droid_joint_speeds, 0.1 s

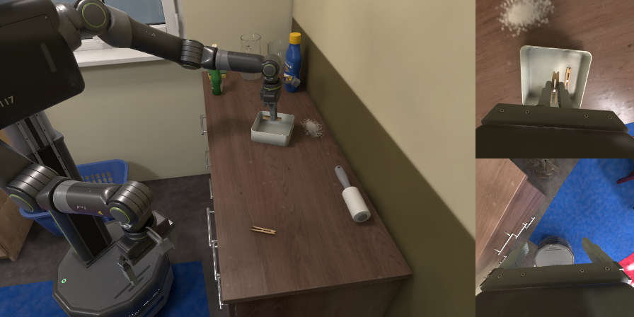R joints 43 -11 65 -5 -106 16, 591 -55 118, 0 0 -100, 0 -100 0, 110. L joints 20 55 54 51 -82 -4, 464 661 87, 8 3 -100, 35 -94 0, 13. Torso joints 806. Camera 1019 -239 785, -48 58 -66, 79 61 -4

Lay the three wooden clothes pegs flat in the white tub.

[0.00, 0.00, -0.01, 0.00, 0.00, 0.00, 0.00, 0.04, -0.06, -0.14, -0.05, 0.07, -0.07, 0.94, 0.000]
